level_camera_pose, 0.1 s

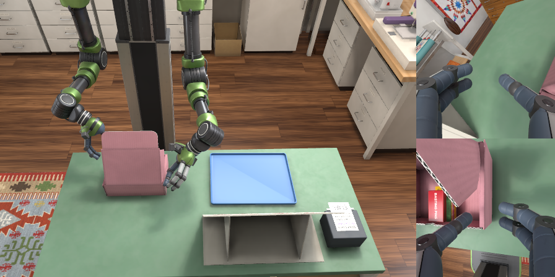R -411 1007 840, 25 89 -39, -97 22 -12, 36, tips 0 -27 145, 12 26 146, -12 26 147. L -130 976 673, -52 42 -75, -46 61 65, 36, tips 0 27 146, 12 -26 146, -12 -26 147. Base. Camera 1971, 1 74 68, 100 -1 0
R397752460525589461403522488036t500500500i500500500m500500500 L467744418448542425454561565036t500500500i500500500m500500500 B500500500

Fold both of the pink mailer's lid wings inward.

R401760459525589461403522488036 L474747428466558426426533559036
